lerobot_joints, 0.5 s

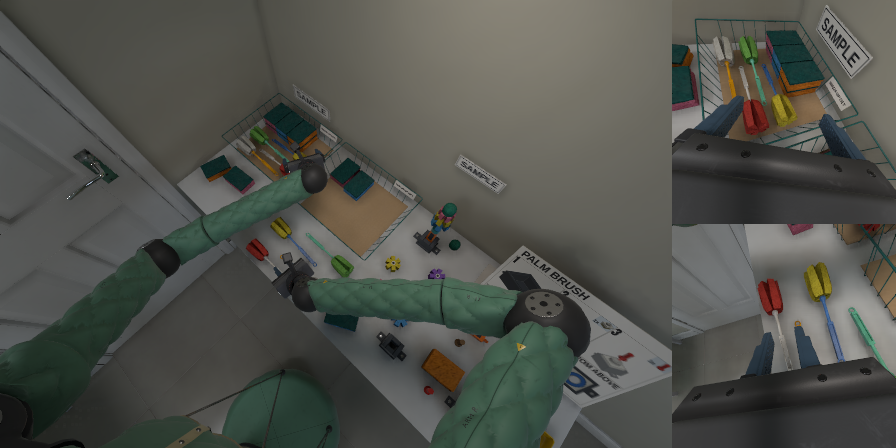R joints 84 22 -125 119 7 -34 -101, 563 151 107, 29 69 -67, 92 -38 1, 30. L joints 39 26 -46 89 -12 -92 -101, 929 273 150, 59 59 -56, 70 -71 0, 107. Torso joints 791. Base. Camera 400 -142 1040, 36 20 -91, 43 -90 -3
{"right_j1.pos": 83.8, "right_j2.pos": 22.0, "right_j3.pos": -125.0, "right_j4.pos": 119.2, "right_j5.pos": 7.4, "right_j6.pos": -34.2, "right_j7.pos": -101.2, "right_grip.pos": 27, "left_j1.pos": 39.0, "left_j2.pos": 25.8, "left_j3.pos": -46.0, "left_j4.pos": 89.1, "left_j5.pos": -12.0, "left_j6.pos": -92.0, "left_j7.pos": -101.0, "left_grip.pos": 97, "t1.pos": 791.2, "forward.pos": 0.0, "left.pos": 0.0, "turn_left.pos": 0.0}

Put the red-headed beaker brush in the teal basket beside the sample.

{"right_j1.pos": 83.2, "right_j2.pos": 18.3, "right_j3.pos": -126.7, "right_j4.pos": 115.2, "right_j5.pos": 7.6, "right_j6.pos": -29.1, "right_j7.pos": -102.9, "right_grip.pos": 27, "left_j1.pos": 32.9, "left_j2.pos": 41.5, "left_j3.pos": -42.9, "left_j4.pos": 98.6, "left_j5.pos": -0.9, "left_j6.pos": -75.3, "left_j7.pos": -108.2, "left_grip.pos": 97, "t1.pos": 791.3, "forward.pos": 0.0, "left.pos": 0.1, "turn_left.pos": 0.0}
